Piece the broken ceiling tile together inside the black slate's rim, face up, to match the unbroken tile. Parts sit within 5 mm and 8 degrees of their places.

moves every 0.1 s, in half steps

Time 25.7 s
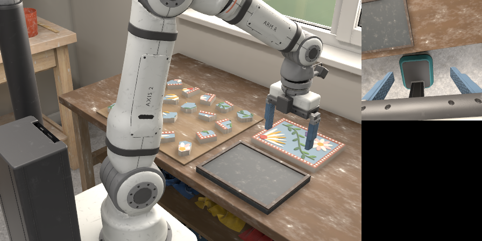C531 R563647478500600500564500423110e488546443

hold
B499500503
B497500510
B494500521
B490500535
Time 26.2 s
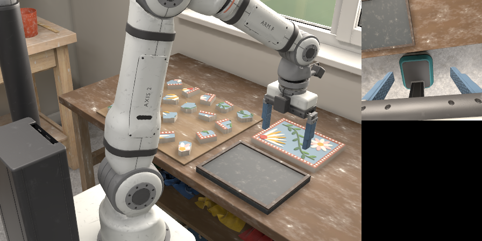C531 R561647479500600500566500425110e487546443

R497500500 B487500547
R499500501 B484500561
B482500572
R499498501 B479500584
B477500595
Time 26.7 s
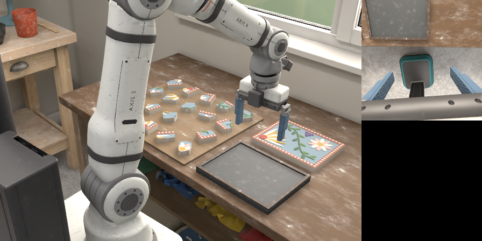C531 R547647486500600500576500435110e478546440

B476500606
R499500499 B475500615
R499502501500498500500 B474499624
B474499630
B474500632
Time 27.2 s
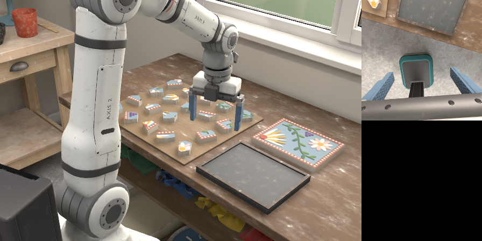C531 R516647496500600500591500459110e466546433

B475500634
R497500503 B474498628
B475498625
B478501617
B478499611
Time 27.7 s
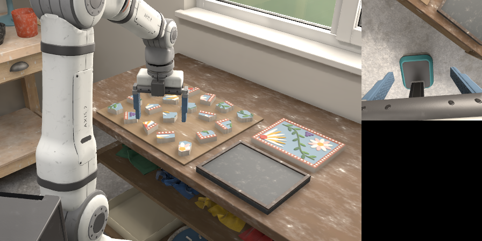C531 R482647502501600500599499489110e452546425

R503500500 B477497598
B483501583
B487502572
B489499555
R514498494 B492500543
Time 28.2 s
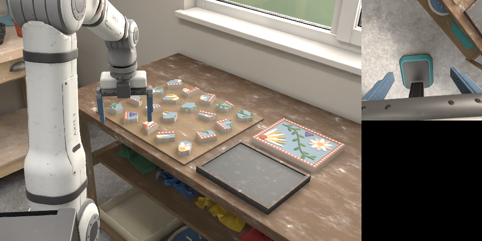C531 R463646498500600500600500507110e446546418

R503500500500502500500 B495501529
B499500522
R505500497 B506500521
B514501523
B521501526
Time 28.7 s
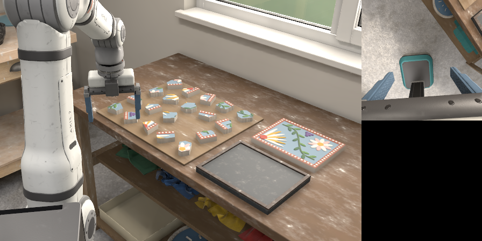C531 R453647503500600500599500513110e443546420

B527500531
B534501536
R497500503 B539501542
B544501548
B548502555
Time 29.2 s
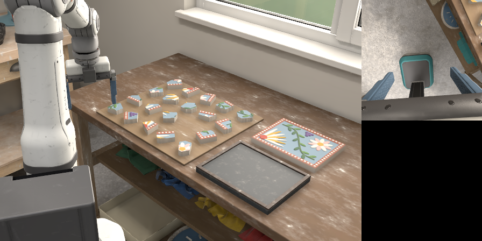C531 R435647523500600500597500526110e436546438

B551503560
B552503564
B552504566
B552506565
B551507562
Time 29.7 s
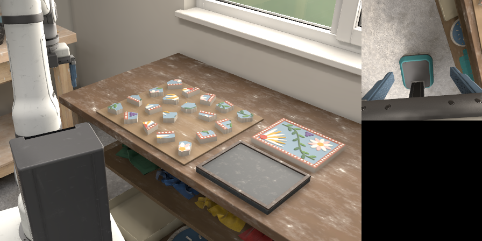C531 R401647547500600500589500545110e420546463

B548506557
B545508547
B541509537
B534509533
B528510525
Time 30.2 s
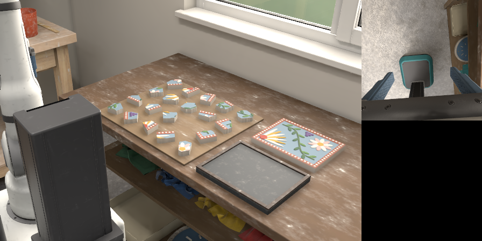C531 R372647559501600500580500560110e403546482

B522512514
R500500500 B516512508
R503500500 B508512501
hold
hold
